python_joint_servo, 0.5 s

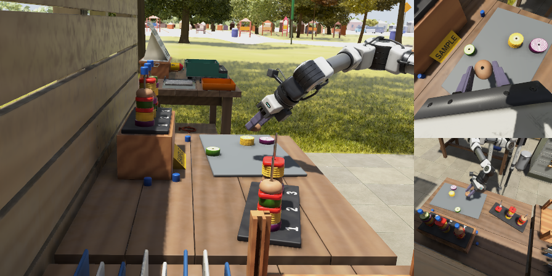R joints 71 102 -97 101 -125 83 95, 794 -324 117, 35 -62 -71, -87 -49 0, 41. Torso joints 571. Base. Camera 1359 780 403, -34 -90 -26, -94 34 3
arm.servo_j([1.248, 1.783, -1.686, 1.762, -2.173, 1.447, 1.655])
arm.gripper.move(0.041)
torso.move(0.571)
base.move(0.000, 0.000, 0.000)

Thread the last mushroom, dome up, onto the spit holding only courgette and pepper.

arm.servo_j([1.145, 1.846, -1.578, 1.869, -2.099, 1.409, 1.523])
arm.gripper.move(0.039)
torso.move(0.570)
